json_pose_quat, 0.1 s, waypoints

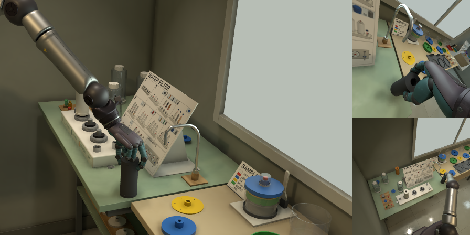R 589 -508 108, 0 0 -100, 71 -71 0, 47, tips 15 16 124, 24 78 125, 6 79 125, -10 40 61, -21 40 55. Base. Camera 106 -1667 744, 45 82 -35, 89 -45 8
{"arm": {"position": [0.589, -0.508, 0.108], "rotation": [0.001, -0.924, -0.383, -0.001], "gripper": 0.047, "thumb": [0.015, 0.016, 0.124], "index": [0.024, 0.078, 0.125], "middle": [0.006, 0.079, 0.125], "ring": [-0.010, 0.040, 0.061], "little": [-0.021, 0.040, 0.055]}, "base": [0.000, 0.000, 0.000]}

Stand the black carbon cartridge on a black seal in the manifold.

{"arm": {"position": [0.589, -0.508, 0.138], "rotation": [0.004, -0.923, -0.385, -0.001], "gripper": 0.033, "thumb": [0.016, 0.037, 0.120], "index": [0.023, 0.069, 0.124], "middle": [0.006, 0.067, 0.122], "ring": [-0.010, 0.040, 0.059], "little": [-0.021, 0.041, 0.052]}}
